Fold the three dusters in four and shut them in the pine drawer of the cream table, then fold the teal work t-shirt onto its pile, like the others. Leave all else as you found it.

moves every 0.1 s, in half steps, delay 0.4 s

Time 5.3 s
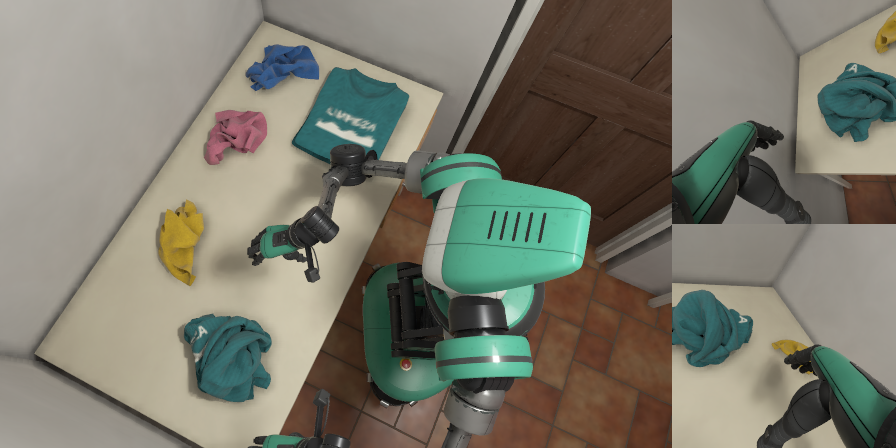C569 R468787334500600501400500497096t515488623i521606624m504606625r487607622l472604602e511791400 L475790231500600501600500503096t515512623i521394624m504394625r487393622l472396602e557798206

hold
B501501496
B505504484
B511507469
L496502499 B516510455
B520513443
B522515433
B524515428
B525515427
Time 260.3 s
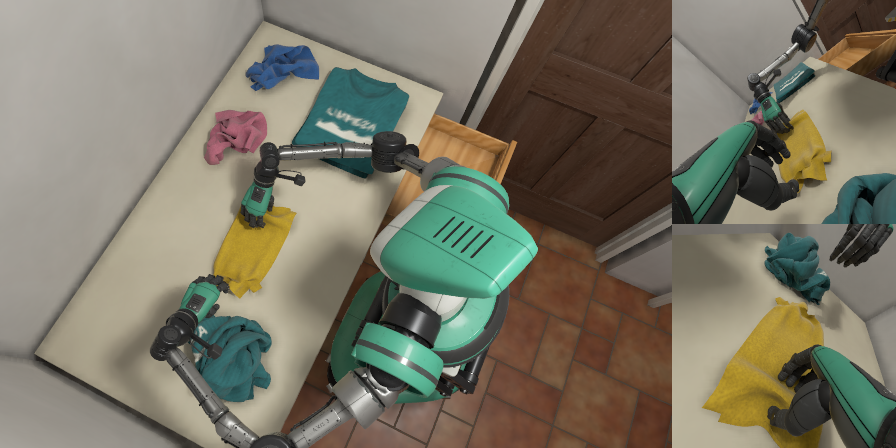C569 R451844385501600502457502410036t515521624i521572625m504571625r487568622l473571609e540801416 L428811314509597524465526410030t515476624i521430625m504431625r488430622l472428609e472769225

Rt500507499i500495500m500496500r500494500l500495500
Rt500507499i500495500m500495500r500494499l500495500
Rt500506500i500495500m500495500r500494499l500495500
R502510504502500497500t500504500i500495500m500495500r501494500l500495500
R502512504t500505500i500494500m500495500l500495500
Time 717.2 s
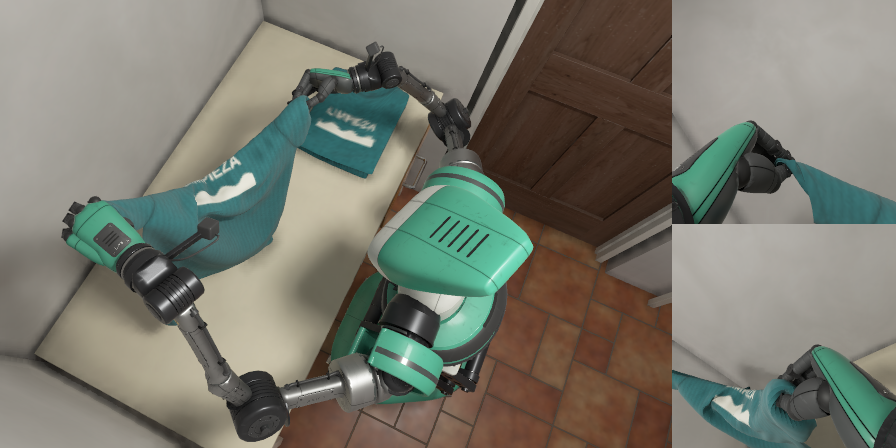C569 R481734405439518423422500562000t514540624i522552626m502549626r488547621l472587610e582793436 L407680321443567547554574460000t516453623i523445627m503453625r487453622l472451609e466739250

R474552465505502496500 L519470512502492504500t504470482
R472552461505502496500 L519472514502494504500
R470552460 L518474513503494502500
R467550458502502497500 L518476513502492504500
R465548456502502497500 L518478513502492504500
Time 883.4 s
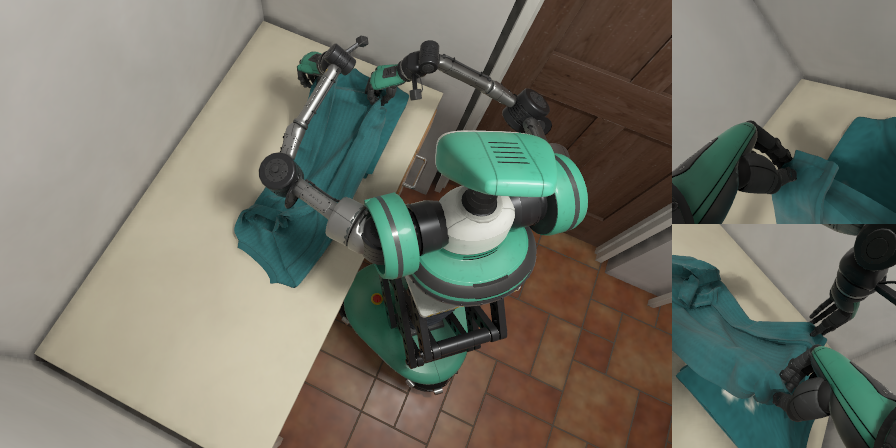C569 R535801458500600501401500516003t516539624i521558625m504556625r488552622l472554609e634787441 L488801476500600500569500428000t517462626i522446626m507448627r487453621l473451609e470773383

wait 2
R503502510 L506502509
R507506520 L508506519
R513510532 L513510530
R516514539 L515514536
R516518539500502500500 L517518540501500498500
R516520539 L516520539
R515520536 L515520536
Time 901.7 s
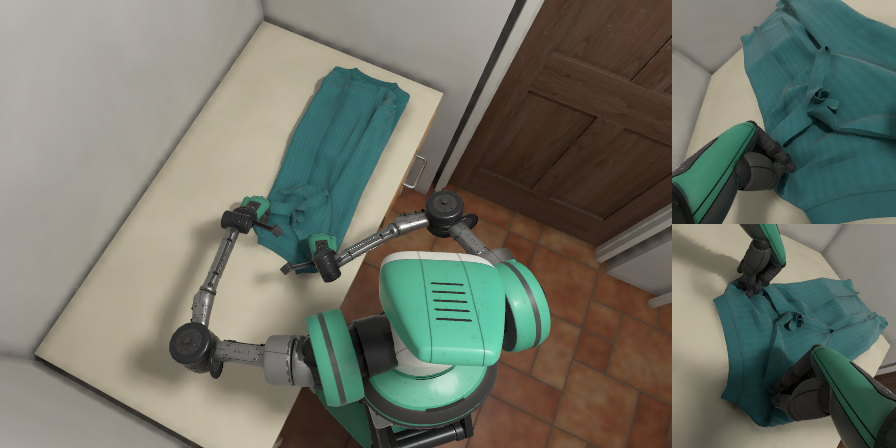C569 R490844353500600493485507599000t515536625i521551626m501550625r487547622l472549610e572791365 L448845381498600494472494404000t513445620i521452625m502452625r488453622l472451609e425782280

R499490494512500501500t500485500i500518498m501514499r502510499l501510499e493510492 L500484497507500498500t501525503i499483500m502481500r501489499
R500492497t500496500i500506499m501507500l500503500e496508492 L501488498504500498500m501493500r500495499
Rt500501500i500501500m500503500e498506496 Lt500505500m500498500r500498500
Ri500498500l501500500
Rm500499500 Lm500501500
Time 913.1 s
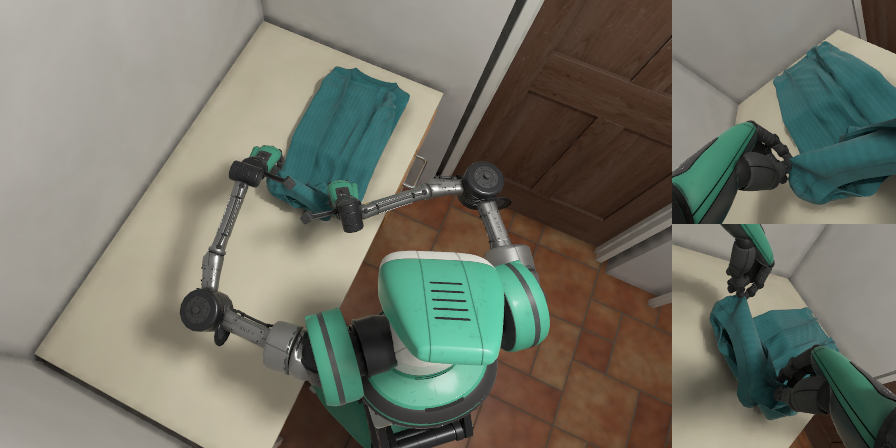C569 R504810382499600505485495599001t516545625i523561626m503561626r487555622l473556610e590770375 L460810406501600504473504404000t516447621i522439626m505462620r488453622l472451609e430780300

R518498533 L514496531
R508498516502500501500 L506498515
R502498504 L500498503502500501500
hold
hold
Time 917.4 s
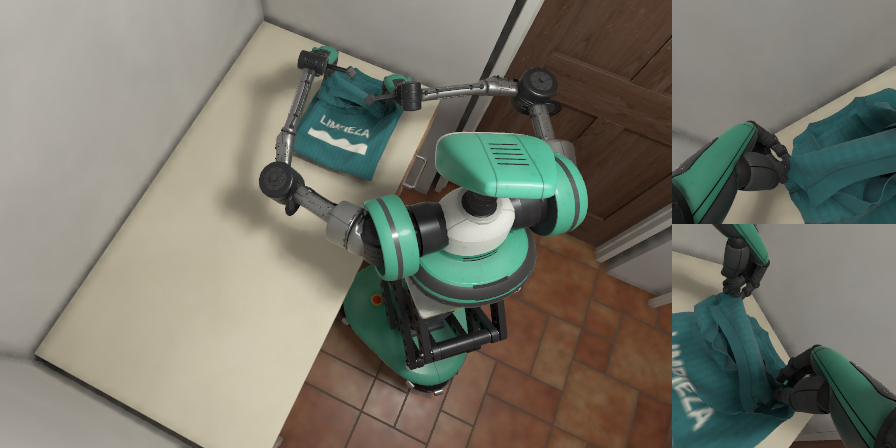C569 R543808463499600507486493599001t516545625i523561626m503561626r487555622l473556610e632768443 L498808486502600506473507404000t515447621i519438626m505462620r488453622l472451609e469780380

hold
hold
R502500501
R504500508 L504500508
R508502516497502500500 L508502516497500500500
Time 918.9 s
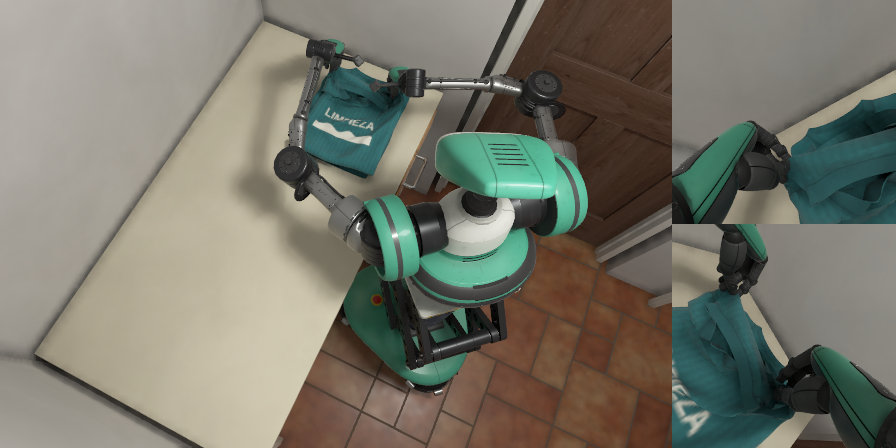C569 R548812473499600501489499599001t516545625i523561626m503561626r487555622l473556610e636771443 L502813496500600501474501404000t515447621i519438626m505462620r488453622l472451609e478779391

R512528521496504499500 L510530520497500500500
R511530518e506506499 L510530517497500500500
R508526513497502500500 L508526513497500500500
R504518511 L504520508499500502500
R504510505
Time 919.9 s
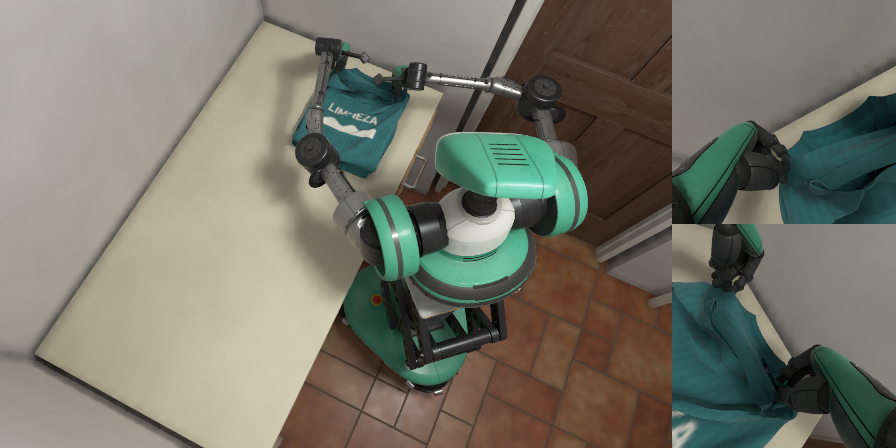C569 R552824483500600495493505600001t516545625i523561626m503561626r487554622l473556610e638775442 L506824504499600495474495404000t515447621i519438626m505462620r488453622l472451609e491780401

R500502500t503533482i498481492m501490495r500501500l499502500 L500500500t504479487i501520492m500498501r500498500l500498500
R500504500t501512494i498492497m501498498r500508500l500507500 L500504500t502498497i501509496m499489503r499489501l499491501
R500508500t499486499i498505499m500507499r500514500l500511500 L500508503t500522504i501496499m499472506r499477502l499479501
R502510501t499479500i499510500m500510500r500511499l500511500 L500510503497500500500t500526504i500491500m499470506r500484500l499481500
R502510501t499476499i500512500m500510500r500510500l501508500 L500508503t498533504i500490500m500477504l501488499
R502506501t500486500i500507500m500505500l500508500 L500506500t499517501i500494500m500491500r501495499l502494499
Rt500495500i500502500m500501500r500503500 Lt499506500i500499500
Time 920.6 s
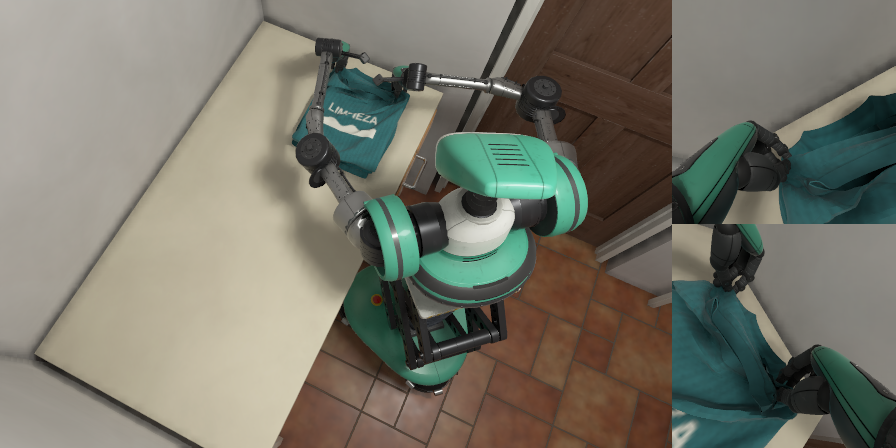C569 R552825483500600495493505600002t516544625i522561625m504562625r487559622l472560610e638776442 L506825505499600495474495404000t516448620i521437626m505458620r487445622l471444610e492781401

L500500500
Rt500501500i500499500 Lt500499500l500499500
Rt500501500
hold
hold
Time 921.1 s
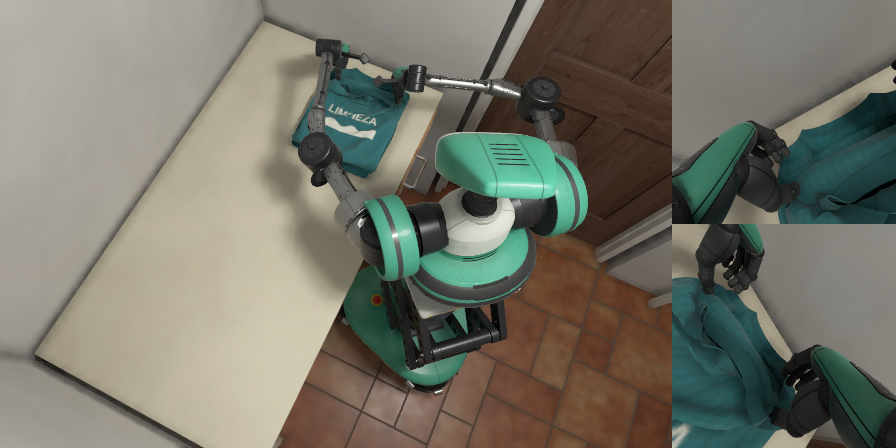C569 R552827483500600495493505600036t515521624i521572625m504572625r487572622l472574610e638776442 L506827505498600494474494404035t515479625i521428625m504429625r488429622l473427609e493781402

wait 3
R502492501 L500492503503500500500
R503484502503500500500 L501482506506500499500
R504472505506500499500 L501472506507500498500
R502466504507500500500 L499464504508498496500
R502462501507496500500 L499462502510496497500
R501460496507492500500 L498462499508494499500
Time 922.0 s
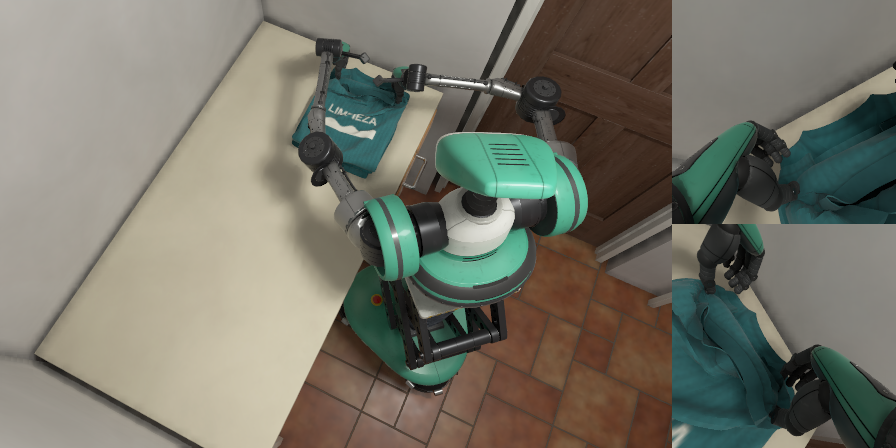C569 R552826483500600495493505600034t515523624i521571625m504572625r487572621l472574610e638776442 L506826506499600495474495404034t515478625i521429626m504429625r488429622l473426609e493781402

R499460492507492500500 L498462493506494499500
R498462489506492502500e512480501 L496462489506492499500e475486486
R498470489504492501500 L496470489
R500478490503494500500 L497478490503496500500
R499488494 L499488494
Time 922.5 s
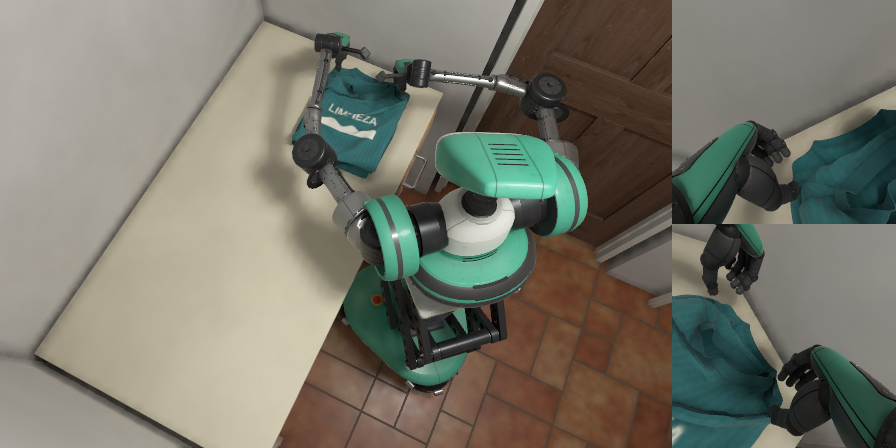C569 R553817484500600502489498599034t515522624i521571625m504572625r487572621l472574610e640773442 L506817507501600503477503403034t515478625i521429626m504429625r488429622l473426609e490779400

L498496499501498498500
hold
hold
hold
hold
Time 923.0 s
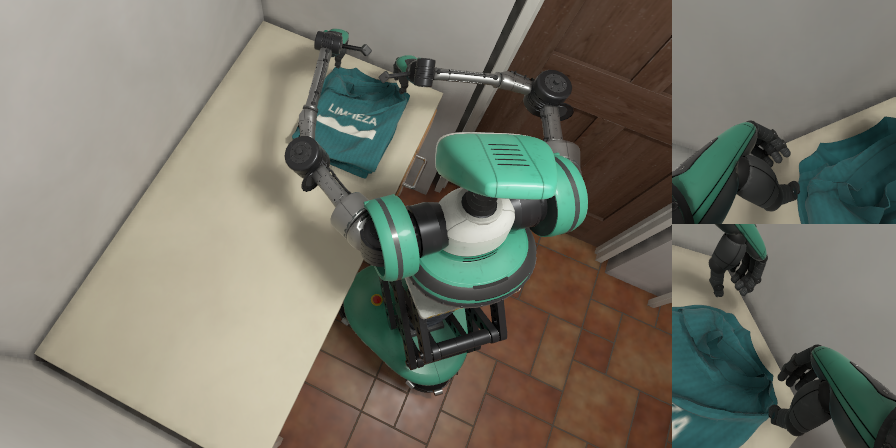C569 R553811482500600505485495599034t515522624i521571625m504572625r487572621l472574610e642770442 L505811505501600505481505402034t515478625i521429626m504429625r488429622l473426609e485777397

hold
L507502490500502500500t500499500i500501500l500501500
L516504482500504500500
L525510474499506502500
L532516471499506502500
L530524473498508499500
L526526475498508499500
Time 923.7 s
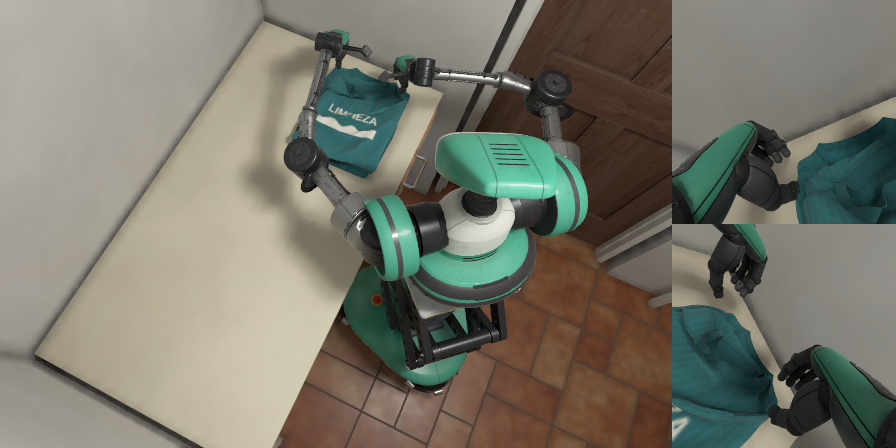C569 R553811482500600505485495599034t515522624i521571625m504572625r487572621l472574610e642770443 L506811504501600506480506402034t515478625i521429626m504429625r488429622l473426609e484778396

L521530478500506500500
L518534483500504500500
L513532490
L508526493500502500500
L504514495500502500500
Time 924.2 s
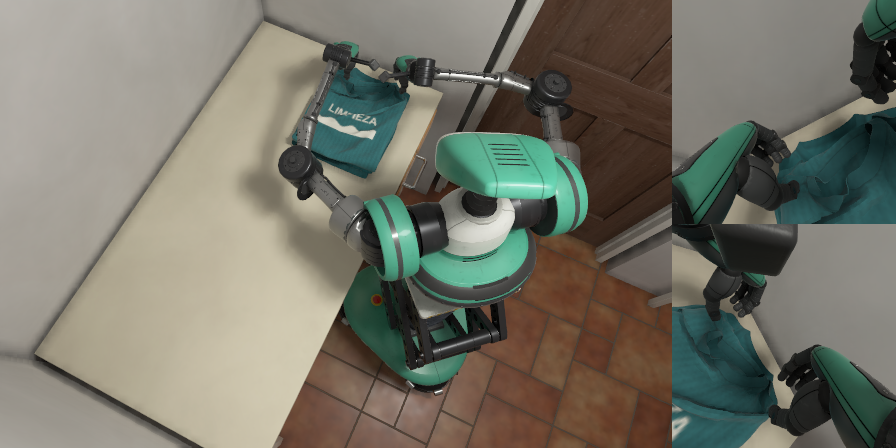C569 R553811482500600504485495599034t515522624i521571625m504572625r487572621l472574610e642770443 L514817497501600505474505403033t515477625i521430625m504429625r488429622l473427609e481782392

hold
hold
hold
hold
L500502500
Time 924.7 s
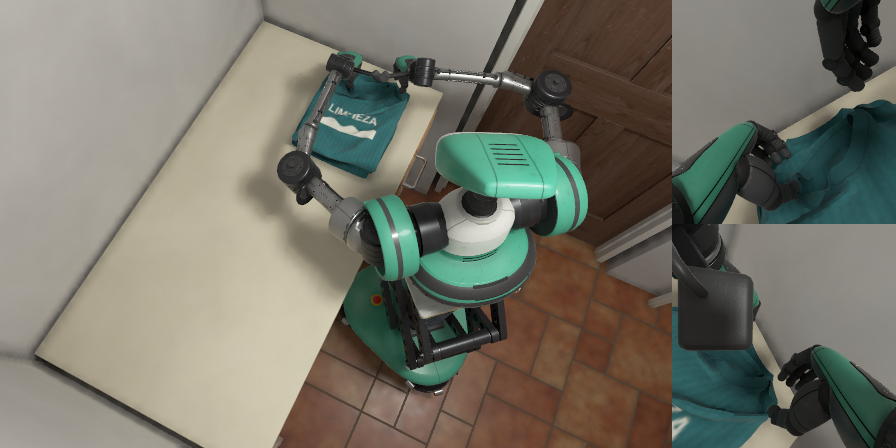C569 R553811482500600505485495599034t515522624i521571625m504572625r487572621l472574610e642770443 L516823495501600505472505404033t515477625i521430625m504429625r488429622l473427609e480785390

L500506500
L500508500
L500510500
L500510500
L500510500
L500510500
L500512500
L500512500e498498499
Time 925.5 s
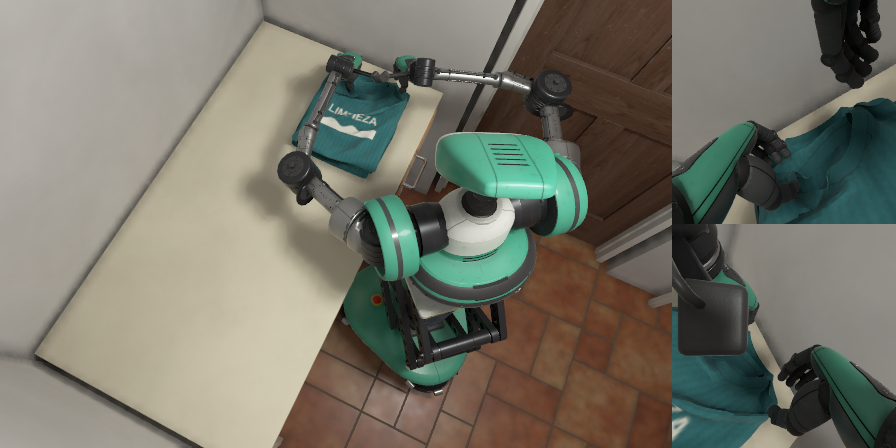C569 R553811482500600505485495599034t515522624i521571625m504572625r487572621l472574610e642770443 L516825495501600505472505404033t515477625i521430625m504429625r488429622l473427609e480786390

L498510499
L498506499
hold
L500502500
hold
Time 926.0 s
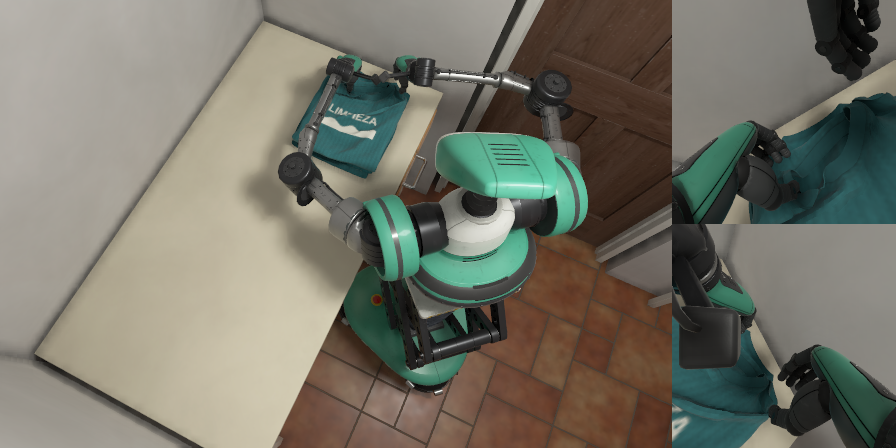C569 R553811482500600505485495599034t515522624i521571625m504572625r487572621l472574610e642770443 L516828495501600505472505404033t515477625i521430625m504429625r488429622l473427609e480787390

hold
hold
hold
L501502498
L503504500
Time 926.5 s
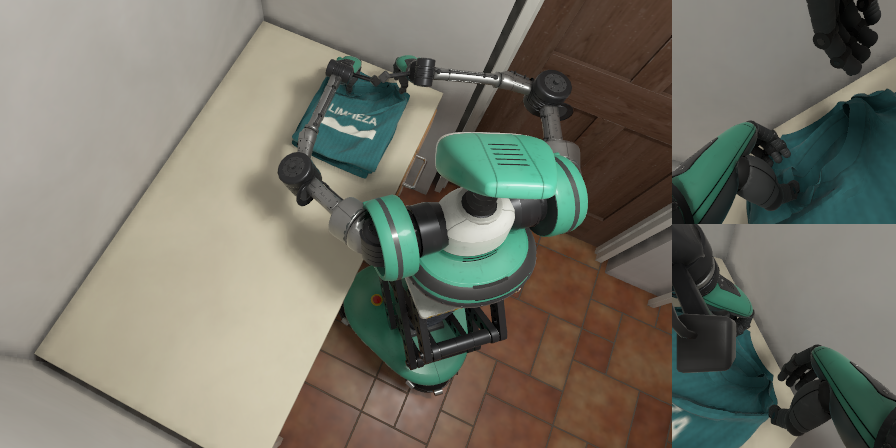C569 R553811482500600505485495599034t515522624i521571625m504572625r487572621l472574610e642770443 L516829495501600505472505404033t515477625i521430625m504429625r488429622l473427609e480787390

L502506501
L500506500
hold
hold
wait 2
Lt500499500i500501500m500501500r500501500
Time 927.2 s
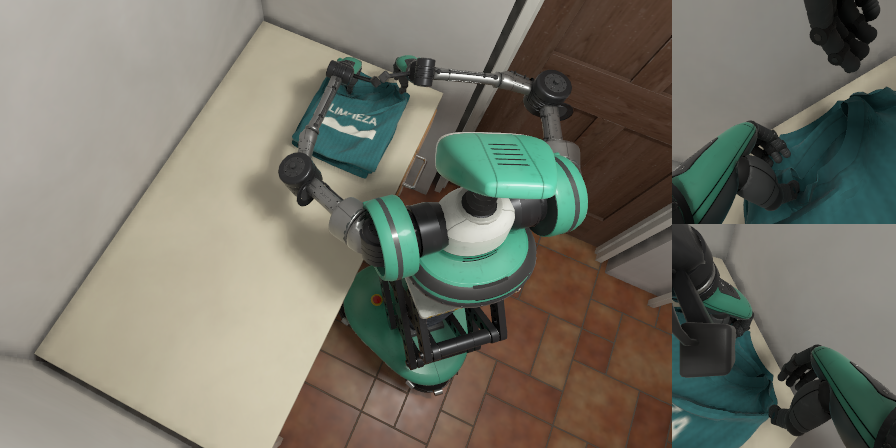C569 R553811482500600505485495599034t515522624i521571625m504572625r487572621l472574610e642770443 L516831495501600505472505404033t515477625i521430625m504429625r488429622l473427609e480787390

Lt500495500i500505500m500505500r500506500l500505500
Lt500495500i500505500
Lt500495500i500506500m500505500r500506500l500505500
Lt500495500i500506500m500505500r500506500l500505500
Lt500496500i500506500m500505500r500506500l500505500
Lt500496500i500506500m500506500r500506500l500505500
Lt500495500i500506500m500506500r500506500l500505500
Lt500495500i500506500m500506500r500506500l500505500
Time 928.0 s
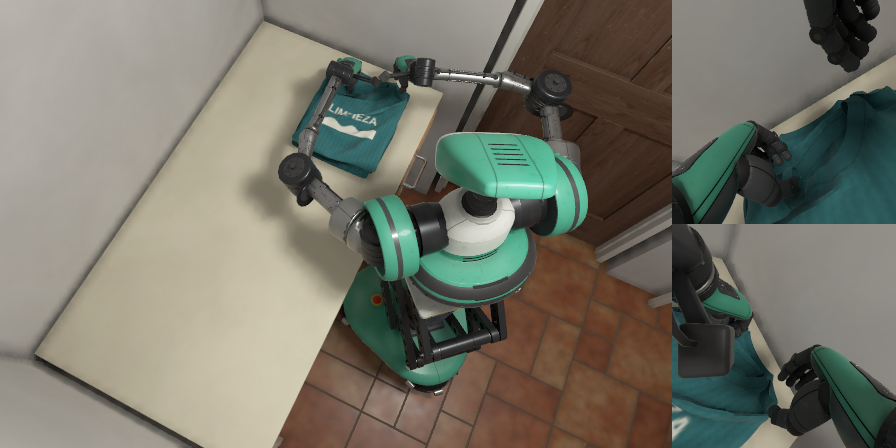C569 R553811482500600505485495599034t515522624i521571625m504572625r487572621l472574610e642770443 L516831495501600505472505404022t515472625i521435626m504434625r488435622l473432609e480788390

Lt500495500i500506500m500506500r500506499l500505500
Lt500495500i500507500m500506500r500506499l500505500
Lt500495500i500507499m500506500r500506500l500506500
Lt500493499m500506499r500505500l500506500
Lt500493499i499504499m500502499l501506500
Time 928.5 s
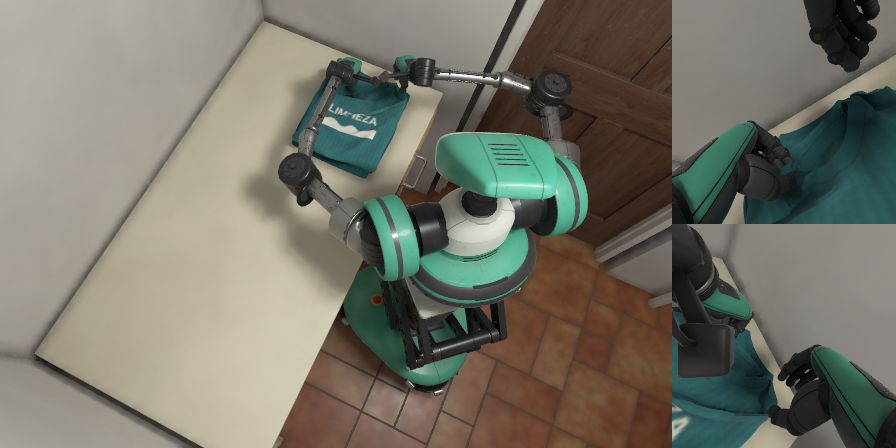C569 R553811482500600505485495599034t515522624i521571625m504572625r487572621l472574610e642770443 L516831495501600505472505404008t515466625i521444626m504442626r488444622l472439609e480788390

Lt501480493i498511496m501506497
Lt503467484i497520491m501510494
Lt505459477i497524488m501513492
hold
hold
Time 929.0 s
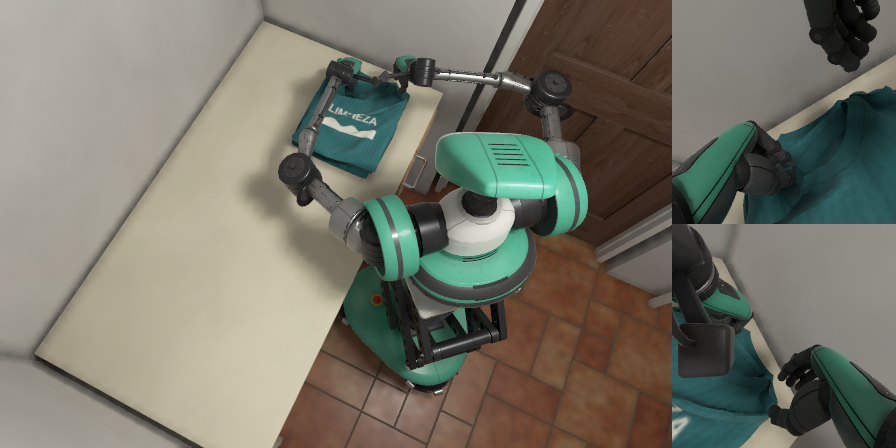C569 R553811482500600505485495599034t515522624i521571625m504572625r487572621l472574610e642770443 L516831495501600505472505404000t515463626i522448626m504448627r487452622l472449610e480788390

Lm504512494
hold
Lm502513493
hold
hold
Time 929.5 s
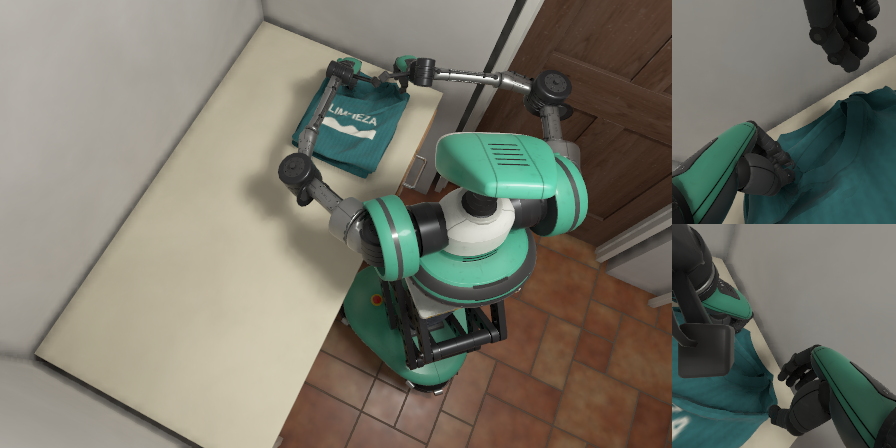C569 R553811482500600505485495599034t515522624i521571625m504572625r487572621l472574610e642770443 L516831495501600505472505404000t515462625i521449626m501449626r487453622l473451609e480788390

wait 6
L502498504501500498500
L502496507
L503492512
L504490515500498500500
L504490518501496498500
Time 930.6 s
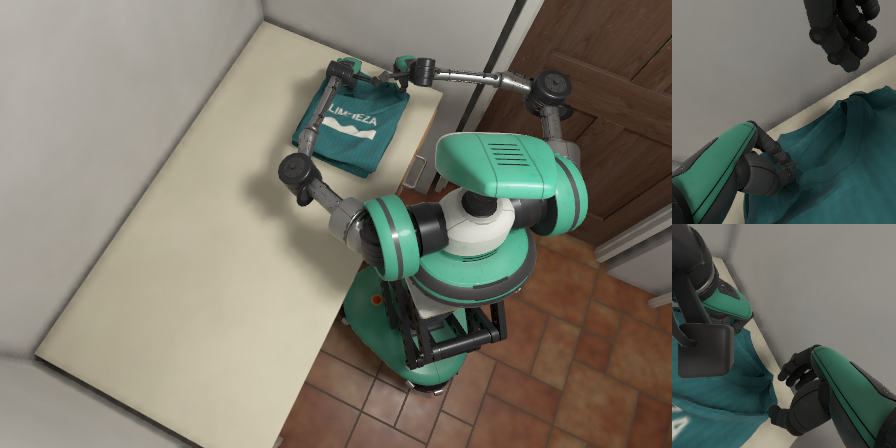C569 R553811482500600505485495599034t515522624i521571625m504572625r487572621l472574610e642770443 L516831495501600505472505404000t516462625i521449626m508448626r488453622l473451609e480788390

L502492517503498500500
L502492514
L503494510
L502496504500498500500
L500498500
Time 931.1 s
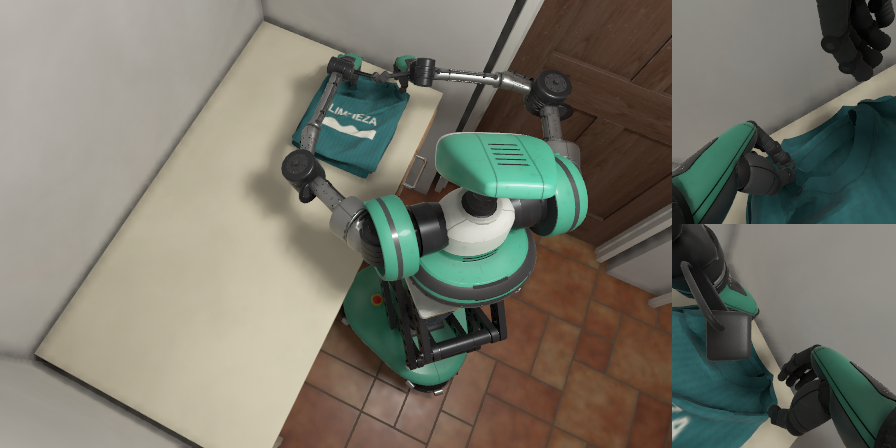C569 R553811482500600505485495599034t515522624i521571625m504572625r487572621l472574610e642770443 L517829498502600506474506404000t516462625i521449626m508448626r488453622l473451609e483787392

hold
hold
hold
L500496503
L501492506
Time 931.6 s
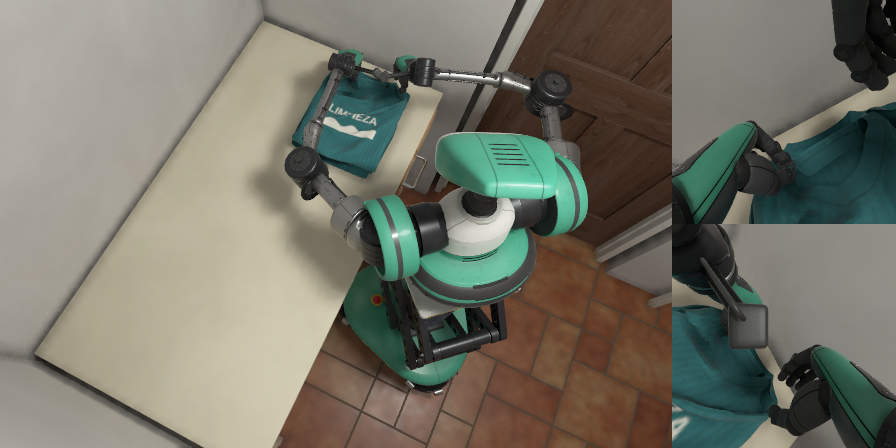C569 R553811482500600505485495599034t515522624i521571625m504572625r487572621l472574610e642770443 L517828500502600506474507404000t516462625i521449626m508448626r488453622l473451609e484786394

L502488511503500500500
L502488514
L504488515502498501500
L504490515502498501500
L504492515503498500500
L504494515
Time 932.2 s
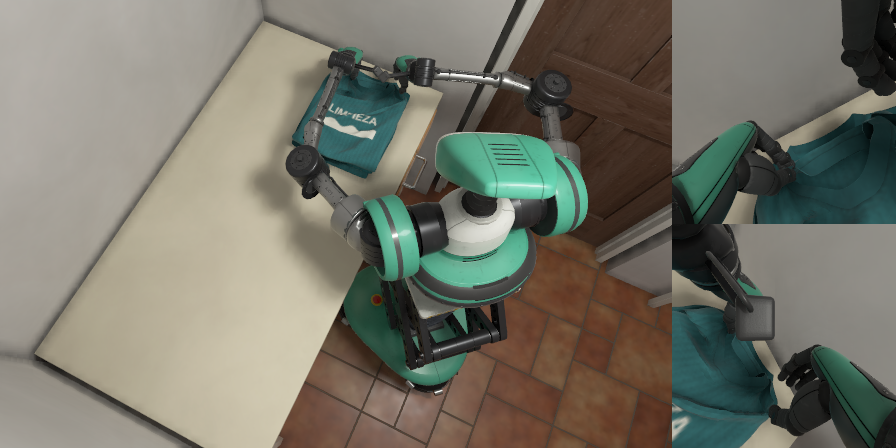C569 R553811482500600505485495599034t515522624i521571625m504572625r487572621l472574610e642770443 L517826502502600507474508404000t516462625i521449626m508448626r488453622l473451609e485786395

L504496515503498500500
L502500517
L502502517503498500500
L504504515
L504506515503498500500
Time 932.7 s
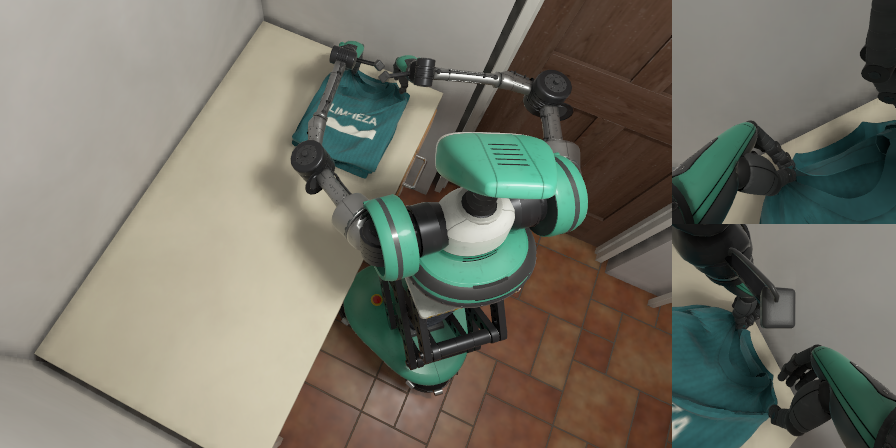C569 R553811482500600505485495599034t515522624i521571625m504572625r487572621l472574610e642770443 L518824506502600509476509403000t516462625i521449626m508448626r488453622l473451609e488784398

L504508515
L503508512503500500500
L501506508503500500500
L501504506
hold
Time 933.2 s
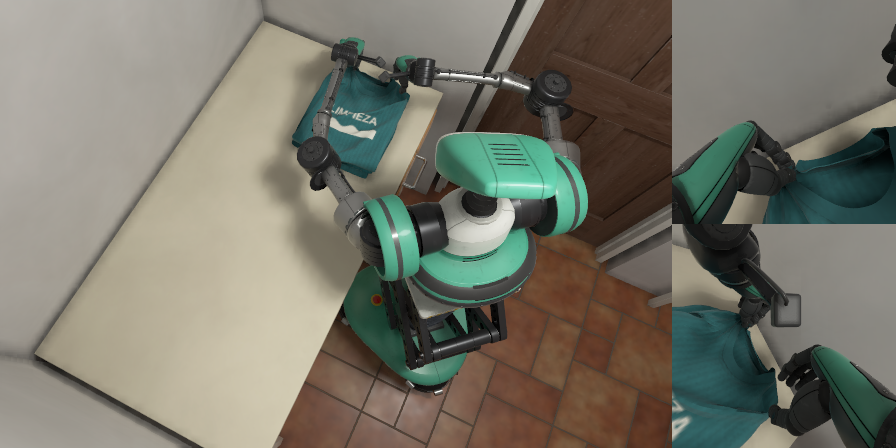C569 R553811482500600505485495599034t515522624i521571625m504572625r487572621l472574610e642770443 L519826511503599511477511403000t516462625i521449626m508448626r488453622l473451609e492784400

hold
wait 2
L500500500
L502504501
L502508504
L501508506497500500500
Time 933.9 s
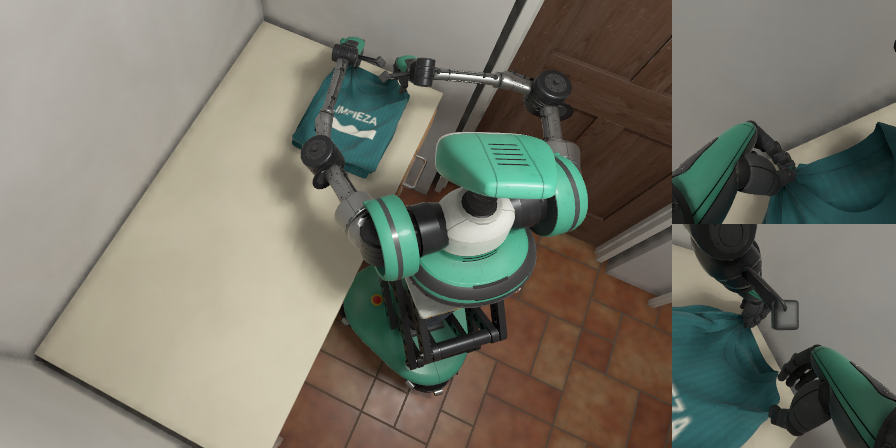C569 R553811482500600505485495599034t515522624i521571625m504572625r487572621l472574610e642770443 L519827513503599512477512403000t516462625i521449626m508448626r488453622l473451609e495785401

L501508506
L502508504497500500500
L501510506
L501510506499498502500
L502510507499500502500
L501510506497500500500
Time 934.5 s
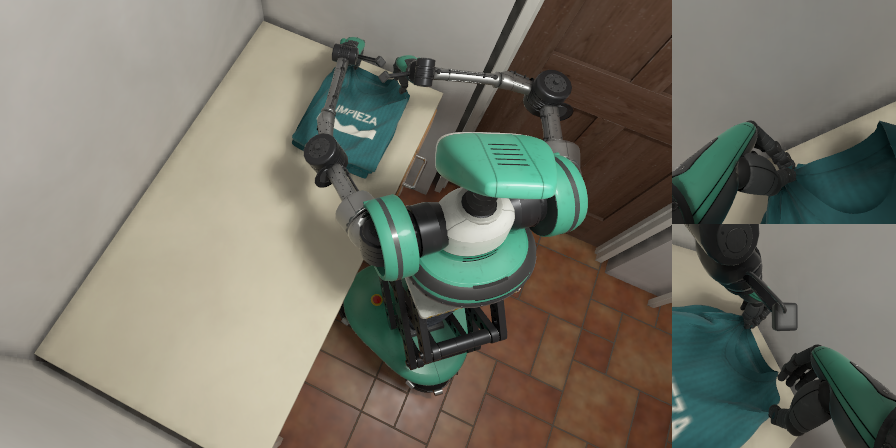C569 R553811482500600505485495599034t515522624i521571625m504572625r487572621l472574610e642770443 L519829514503599511477511403000t516462625i521449626m508448626r488453622l473451609e497785403

L501508506497500500500
L501508506
L501508506499500502500
L502506504
hold
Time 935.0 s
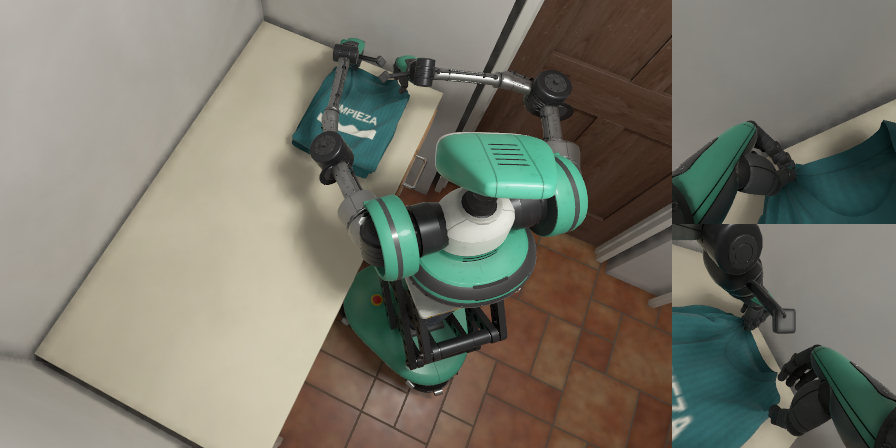C569 R553811482500600505485495599034t515522624i521571625m504572625r487572621l472574610e642770443 L519831515502600509478509403000t516462625i521449626m508448626r488453622l473451609e501784405

hold
hold
hold
hold
hold
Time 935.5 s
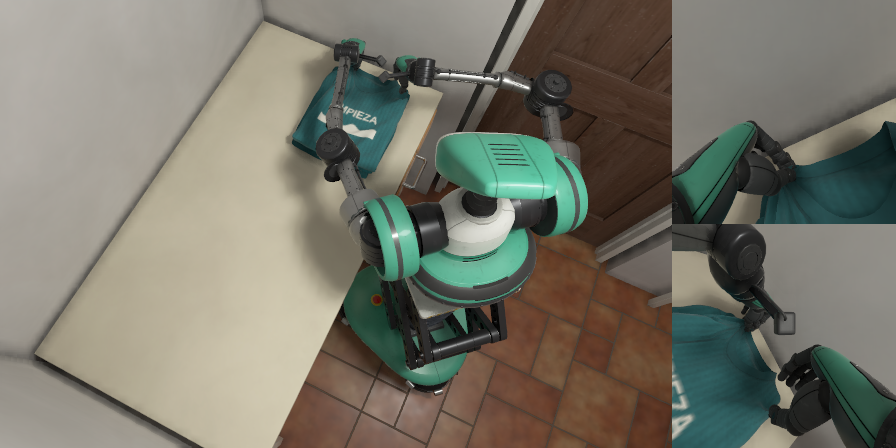C569 R553811482500600505485495599034t515522624i521571625m504572625r487572621l472574610e642770443 L520833516502600508478508403000t516462625i521449626m508448626r488453622l473451609e504784406

hold
Lt504462481i497522490m497512494r500499500l499499500
L499500502t502479490i499509495m496503496r499492501l499495500
L500498503501500498500t499501498i500491500m497492499r500487501l498481501
L502498504t499511499i499490499m498486499r500486500l500480501
L502498504503500500500t499513500i499485499m499486500r501491499l501488499
L502496504t500511501m499493500r500492499
L500496503504500498500t500504500i500495500r500495500l501499499
L500496503504500498500t501500500
L499498502503500500500t500499500
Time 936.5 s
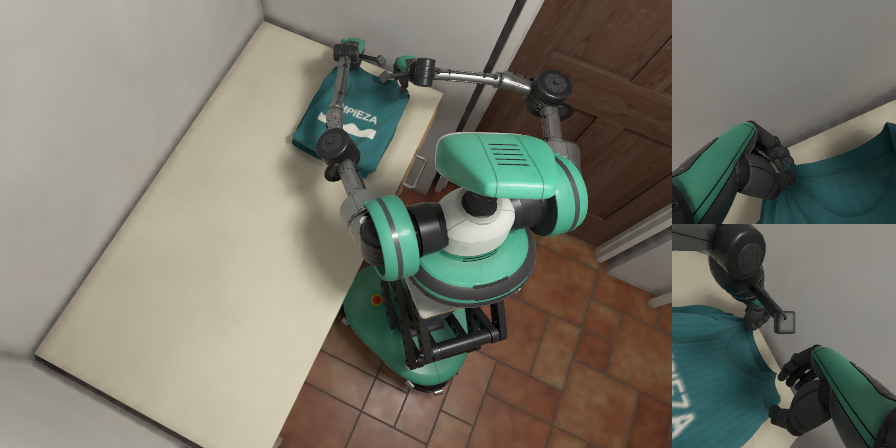C569 R553811482500600505485495599034t515522624i521571625m504572625r487572621l472574610e642770443 L520833517502600508478508403008t515464624i521442625m505440625r487441622l471435611e505784406

Li500501500
hold
hold
L502494501503500500500
L502486504
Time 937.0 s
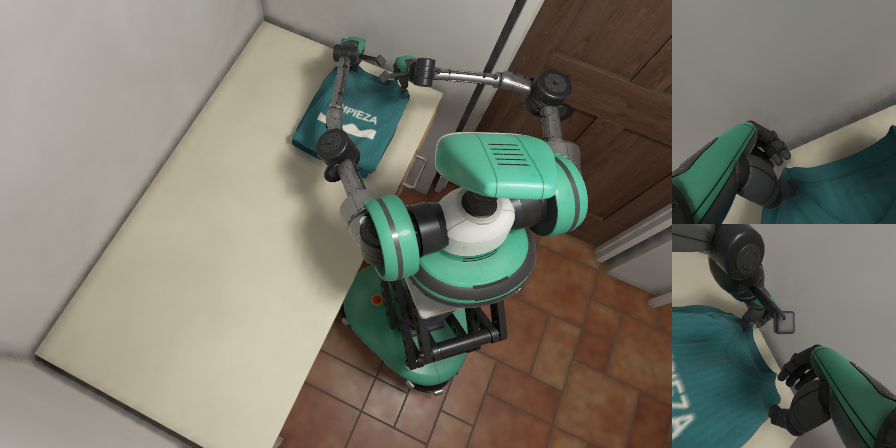C569 R553811482500600505485495599034t515522624i521571625m504572625r487572621l472574610e642770443 L520833518503599511478511403025t515473624i521433625m504433625r488433622l473431609e505784406

L502480504503500500500
L502474504506500499500
L499474502
L497474500504498498500
L497474498
L495474496
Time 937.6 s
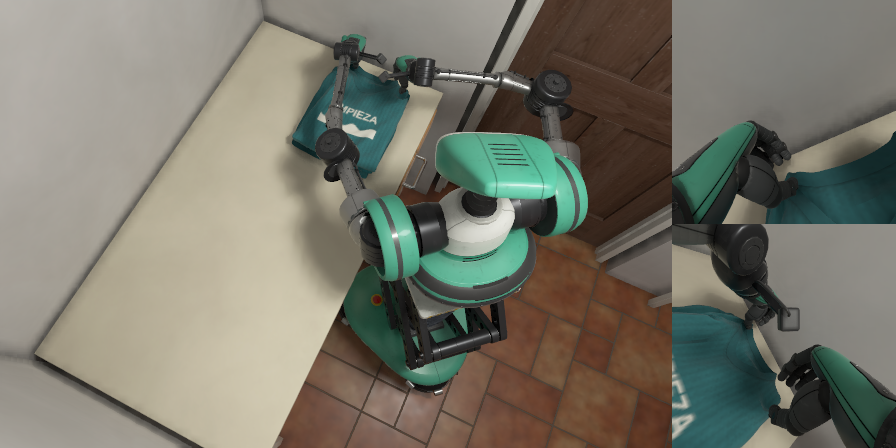C569 R553811482500600505485495599034t515522624i521571625m504572625r487572621l472574610e642770443 L520830519503599513478513403025t515473624i521434625m504433625r488433622l473431609e504784406

L494474495
L490476493
L489476492500498500500e479488494
L487478490
L487480490
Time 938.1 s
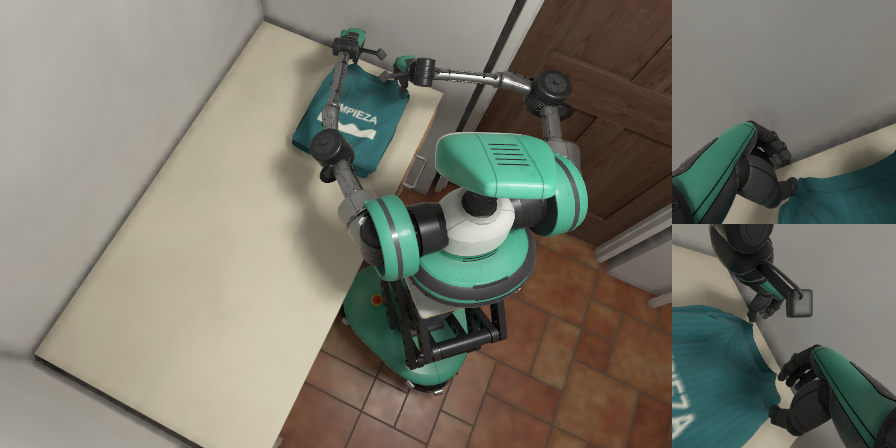C569 R553811482500600505485495599034t515522624i521571625m504572625r487572621l472574610e642770443 L519823519504599516479516404025t515473624i521434625m504433625r488433622l473431609e501782405

L492486491
hold
L500498497
R501500498
hold
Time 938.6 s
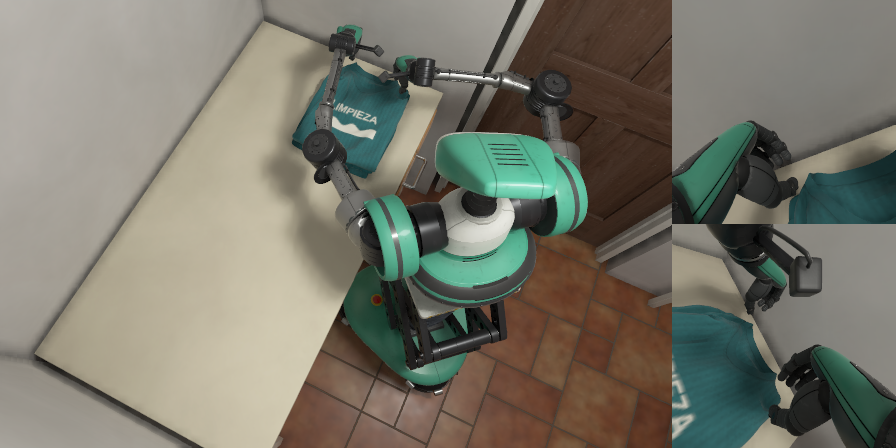C569 R553811482500600505485495599034t515522624i521571625m504572625r487572621l472574610e642770443 L516817517504599516480516403025t515473624i521434625m504433625r488433622l473431609e496780403

Rt500496500i500504500m500503500r500504500l500503500e501492496 L498498499t500503500i500496500m500497500r500496500l500497500e507490498
R500496497500498500500t500491500i500509500m500509500r500509500l500509500 L494496491500498500500t500509500i500491500m500491500r500491500l500491500
R501492496502498501500t500486500i500514500m500514500r500514500l500514499 L490490480500494500500t500514500i500486500m500486500r500488500l500487500
R500496493502498501500t500483500i500516500m500516500r500516500l501512499 L481492466499492502500t500517500i500484500m500484500r500487500l500484500
R499490494502498501500t500482500i500516500m500517500r500516500l500514496 L476482459500490500500t500517500i500483500m500483500r500484500l500485499
R500488493503496500500t501484500i500514501m500517500r500517500l500514494 L475482454500490500500t500518500i500483500m500483500r500483500l500487496
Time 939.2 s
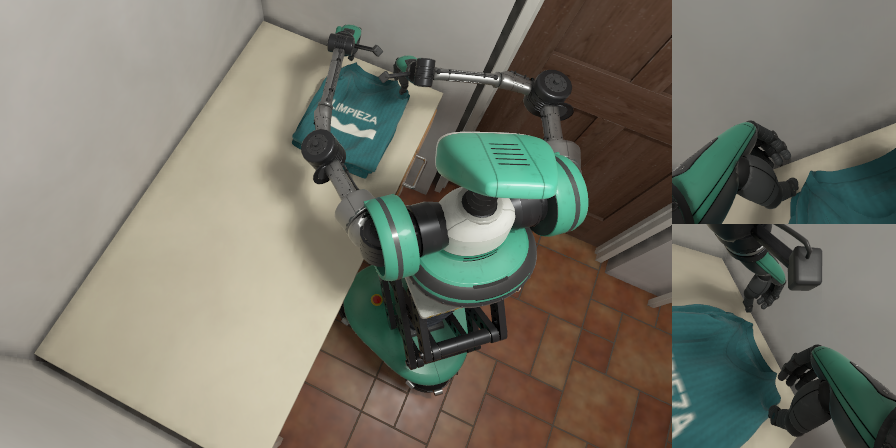C569 R553811482500600504485496599038t515520624i521574625m504574625r487574621l472576610e642769442 L516817516504599516480516403028t515475624i521431625m504431625r487431622l473429609e495780403

R502488491t500486499i500514499m500515500r500515500l500509496 L476482452499490502500t500517499i500485500m500483500r500482500l500489495
R503488492502498501500t500491499l500507497 L476480452497490500500t500514498i500490500m500486500r500485500l499489495
R503488492502496501500l499505497 L475480454498490499500i500495500
R502488491 L475482454498490499500i500496499l499494497
R502488491502496501500 L475484454497488500500
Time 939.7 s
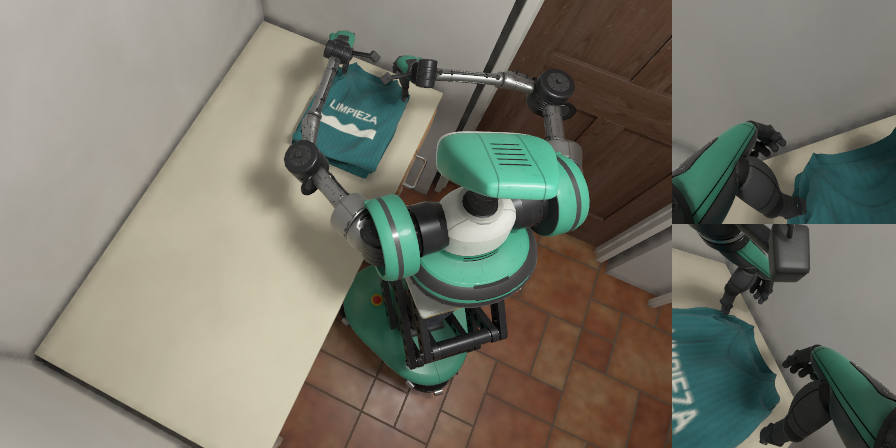C569 R553809480499600506482494598086t515496624i521598626m504598625r487598622l473596607e643768442 L511814508502599516487516402076t515498625i521407625m504407625r487409622l473407608e485780395

R502490491 L475482454497488500500l500499499e468488463
R502490491503498500500 L475482454498490499500
R500488493503498500500 L475482454500490500500
R502490494502496501500 L475482454499490502500
R503490492502496501500 L475482454497490500500
